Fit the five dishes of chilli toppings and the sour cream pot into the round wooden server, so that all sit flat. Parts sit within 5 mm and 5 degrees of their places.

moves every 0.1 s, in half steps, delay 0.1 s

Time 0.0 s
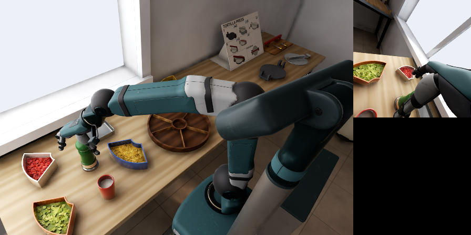C543 R433655373500600499401500514096t515488623i521606624m504606625e548587362

hold
Rm500498500
Ri498500500m500481499
Ri496500500m500456485
Ri495500500m501444462
Ri496500500m502457456
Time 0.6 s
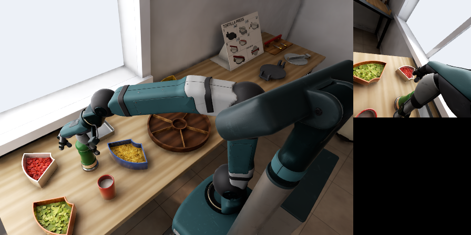C543 R433655373500600499401500514087t515488623i519605624m504575619e548587362

Rm502480467
hold
Rm501498493
Rt500502501i500498501m500500495
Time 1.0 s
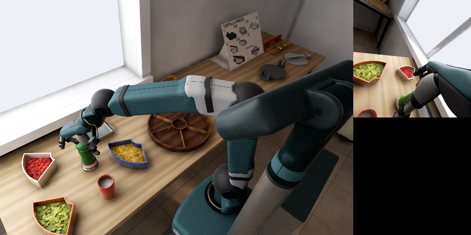C543 R433655373500600499401500514072t515488623i516605624m506544579e548587362

R499506494494508499500
R495514485482520500500t500501500i500496501
R492524475468540501500t500505501i500495501
R491536467454558501500t500507501i500494500
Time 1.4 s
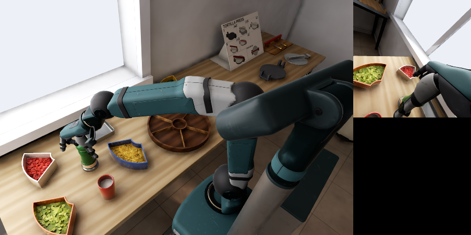C543 R432657371499600491403502524068t515489623i516600625m506544574e548587362

R492544463446572501500t500514501i500492499
R492548463440578500500
R494548463440582500500i500491491
R494548463440584500500t500502497i499494492
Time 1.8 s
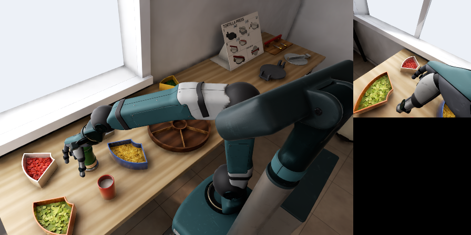C543 R430666362485589457427520565049t515503625i516590625m506544574e545587361

R496548463440584498500t500505493i500489484
R496548461440584496500t501511485i501490488
R496546463444580495500t500510484i501490491
R495542465450570495500t500510487i500497497
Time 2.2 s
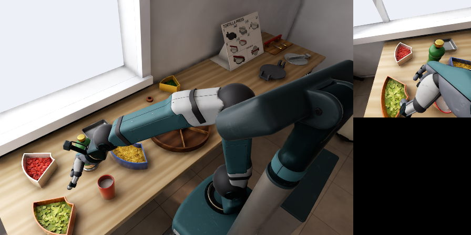C543 R428675353455566440473553580033t516512615i516576609m506544574e542588361

R497532472460558496500t501510494i501495499
R498524478470544497500t501510498i500495500
R500516484480530496500t501504500
R499510490488518497500i500496500
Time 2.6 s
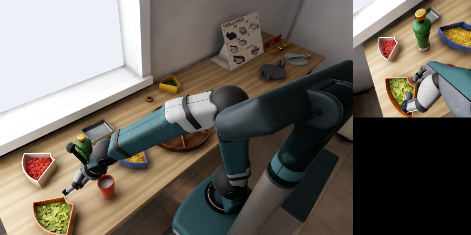C543 R426681348434553446503574568019t517524606i517570607m506544574e538588359

R499504494494510499500t500499500
Rt500501500
Rt499499500
R500500500500500500500t500503499i501496499m500500499
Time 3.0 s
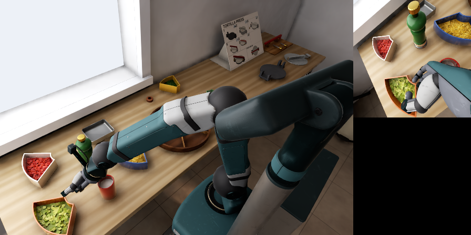C543 R426682347431551448508577564017t517524607i517568607m506544574e537589359

Rt500501500i500500501m500500501
R496506500501500490500t500504499i500497499m500500499
R490516499502500476500t500501500i499502500m500500501
R484526498502500462500i500501500
R480532498503500452500
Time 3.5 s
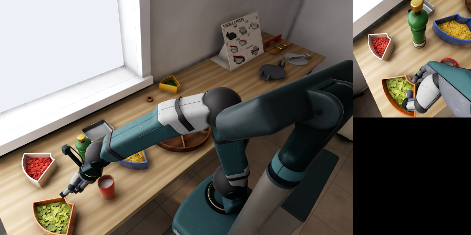C543 R425684347437558448516575564013t517527606i517566607m506544574e534589359

R478538498503500448500
R476542500503498448500
R482546498502498462500
R490550499502500480500
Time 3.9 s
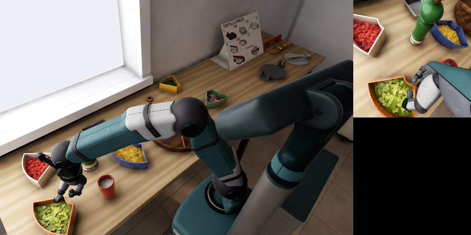C543 R421693347462578450541563566014t517526606i517567608m506544575e516597357

R498548500
R500544500500500498500
R502534500
R502524500
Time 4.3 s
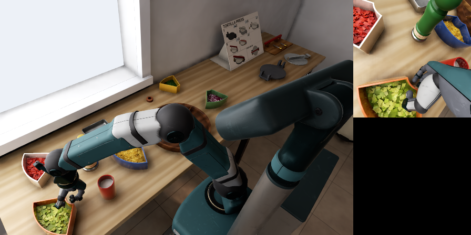C543 R421703347467580450545560566014t517526606i517567608m506544575e507603357

R500512500
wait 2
Rt501501500i500499500
Rt501505500i500495500
hold
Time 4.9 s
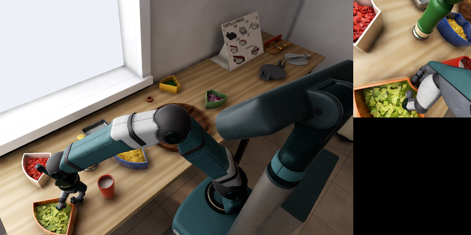C543 R421705347467580450545560566014t517526606i517567608m506544575e506604357

Ri500495500
Rt500502500i501495500
Ri501495500
Rt500497500i501495500
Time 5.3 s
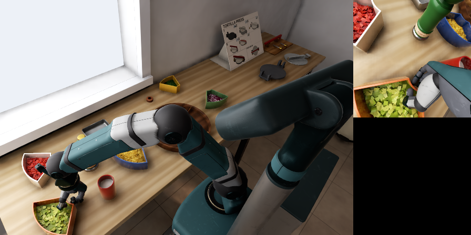C543 R421705347467580450545560566007t518531606i518562608m506544575e506604357

Ri500495500
Rt500500499i500499499m500500499
Rt500504499i500498498m500500497
hold
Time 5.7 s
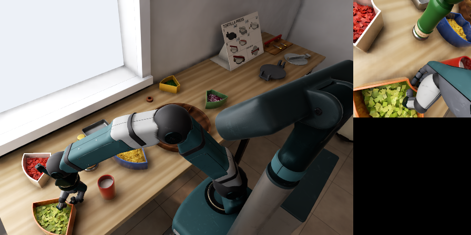C543 R421705347467580450545560566006t518529606i518557608m506544574e506604357

Rt500504499i500498499m500500497
Rt500504499i500497499m500500497
R502496502t501504499i501496499m500500497
R502488502t501505498i501495498m500500497
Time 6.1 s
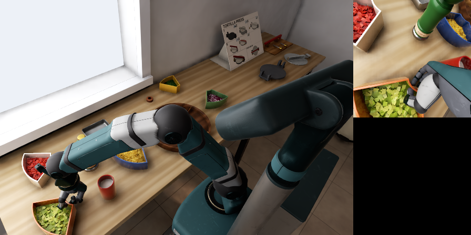C543 R421705347467580450545560566002t518533606i519557607m506544571e506604357

R500470500t500506497i501494498m500500497
R500446500t500507496i501493497m500500497
R502424502500498502500t500508495m500500497
R505408507500496502500m500500497
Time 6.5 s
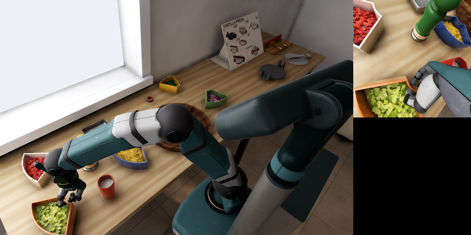C543 R421700347467580450545560566002t518533608i519556607m506544567e508602357

R523412528500484500500i501494498
R548430559500464500500
R572452583500448500500m500501498
R583468595500440500500
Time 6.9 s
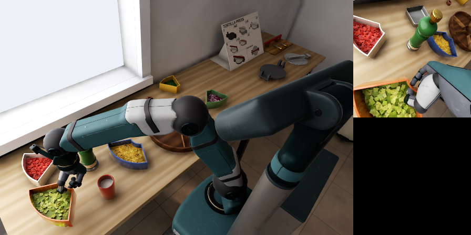C543 R426683353473580446536560571002t518533607i519556607m506544564e518596360

R587480599500436500500
R589486601500434500500
R589488601500434500500
R589492599500434500500
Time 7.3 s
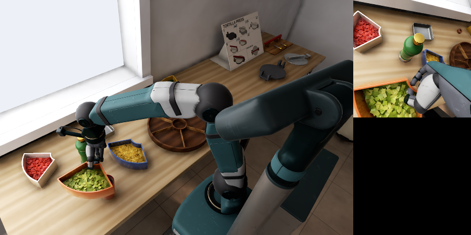C543 R444678372498580440502560580002t518533607i519556607m506545563e531590365

R589496599500434498500
R589498597500434498500
R589500597500434498500
R591504597500434500500
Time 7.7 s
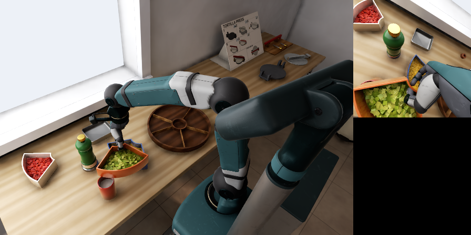C543 R464677393526580446466560572002t518533607i519556607m506545563e540588368

R591506597500434500500
R591504595500434498500
R591506595498434498500
R591510595498434498500t501509494i501495499
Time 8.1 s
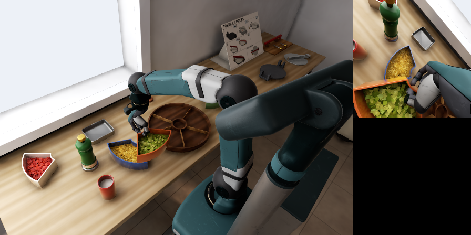C543 R483678413547580463437560550002t518533607i519556607m506545563e545588370

R591514595500434500500
R593516594500434500500
R593518594500434500500
R593522594498434498500
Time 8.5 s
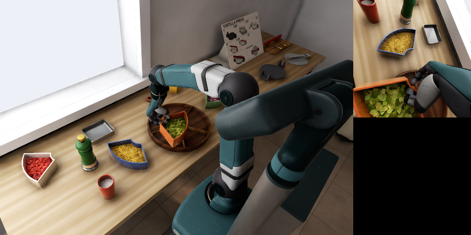C543 R502680433559580488421560516002t518533607i519556607m506545563e547588374

R590524591498436500500
R584524585500442500500
R568524569500452500500
R548526547500466500500
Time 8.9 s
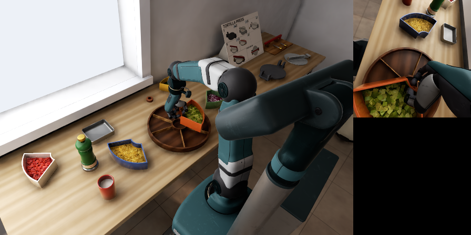C543 R521685453558580514422560481002t518533607i519556607m506545563e548589382

R528526527500480500500
R511522511
R502514502
hold
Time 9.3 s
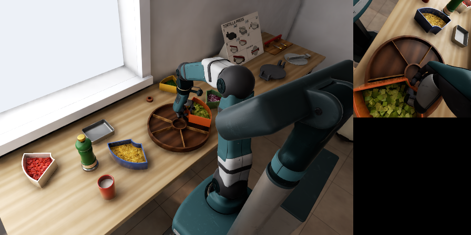C543 R528690460555580524427560468002t518533607i519556607m506545563e548591387

hold
R498500500
R498506502
R498512502500502500500
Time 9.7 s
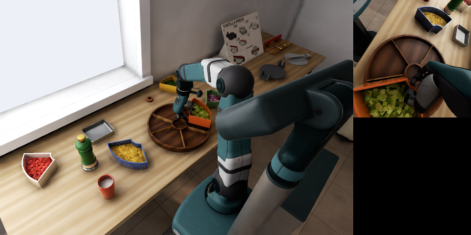C543 R528691460555580524427560468002t518533607i519556607m506545563e548591387

R498514502
R500516500
R500514500
R500514500
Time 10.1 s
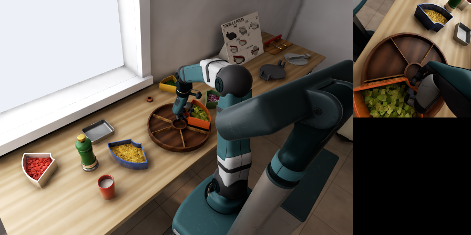C543 R528695460556580523426560469002t518533607i519556607m506545563e547592389

R498512500
R500514500
R500512500
R500512498
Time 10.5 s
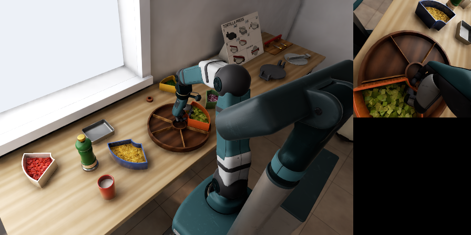C543 R528698461556580523426560469002t518534607i519556607m506545563e546592390

R498512498
R500510500
hold
R500502500t500509493i500496500
